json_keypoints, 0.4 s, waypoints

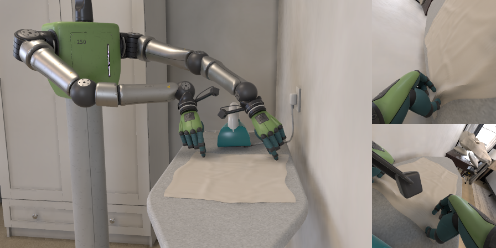R 636 110 894, 18 19 -97, 73 -68 -1, 20, tips 16 21 124, 16 70 125, 6 43 73, -9 41 65, -21 40 59. L 814 247 893, 23 34 -91, -82 57 0, 8, tips 15 -32 122, 15 -66 124, 7 -43 71, -9 -40 63, -21 -39 57. Camera 1581 -724 1219, -76 62 -18, 63 78 -1
{"right": {"points": [615.4, 86.3, 1009.7, 621.8, 123.4, 894.0, 651.2, 95.8, 893.8], "thumb": [15.6, 21.4, 124.3], "index": [15.6, 70.2, 124.9], "middle": [6.4, 43.2, 73.2], "ring": [-9.5, 40.5, 65.0], "little": [-21.4, 39.6, 58.9]}, "left": {"points": [786.0, 207.1, 1002.6, 802.1, 255.4, 893.1, 825.2, 239.4, 893.0], "thumb": [15.3, -31.5, 122.5], "index": [15.4, -65.8, 124.0], "middle": [6.6, -43.4, 71.1], "ring": [-9.5, -40.2, 63.1], "little": [-21.3, -39.5, 57.1]}}

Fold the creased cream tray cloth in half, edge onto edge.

{"right": {"points": [615.8, 85.7, 1005.9, 629.7, 115.2, 889.9, 644.3, 101.5, 889.9], "thumb": [15.5, 37.6, 121.4], "index": [16.6, 56.5, 122.0], "middle": [6.5, 43.2, 69.9], "ring": [-9.7, 40.5, 62.0], "little": [-20.5, 39.5, 55.8]}, "left": {"points": [786.4, 207.5, 996.6, 799.4, 257.6, 887.1, 826.5, 238.9, 886.7], "thumb": [14.8, -26.4, 124.2], "index": [15.1, -67.5, 125.4], "middle": [6.6, -43.5, 67.1], "ring": [-9.5, -40.2, 60.2], "little": [-20.9, -39.5, 54.3]}}
